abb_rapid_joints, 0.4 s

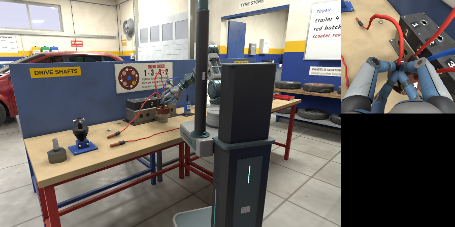R joints 26 -26 29 113 -47 14 70, 612 169 164, 21 71 -67, 72 -58 -38, 8, tips 0 -19 154, 18 0 155, 0 8 151, -8 0 151. Torso joints 581. Base. Camera -920 536 500, 93 -25 -26, -27 -96 -1
MoveAbsJ [25.8,-26.2,28.6,113.3,-46.7,14.1,70.4], vmax, fine, tool0;
g_MoveTo 8.2;
Set_thumb [0.0,-19.1,154.5];
Set_index [17.9,0.0,155.0];
Set_middle [0.0,8.2,150.7];
Set_ring [-8.0,0.0,151.0];
Set_torso [580.7];
Set_base [0.0,0.0,0.0];

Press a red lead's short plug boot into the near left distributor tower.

MoveAbsJ [25.6,-26.1,30.6,113.4,-46.2,12.9,69.1], vmax, fine, tool0;
g_MoveTo 0.0;
Set_thumb [0.0,11.3,133.1];
Set_index [-26.5,0.0,116.2];
Set_middle [0.0,-25.4,119.1];
Set_ring [25.6,0.0,119.3];
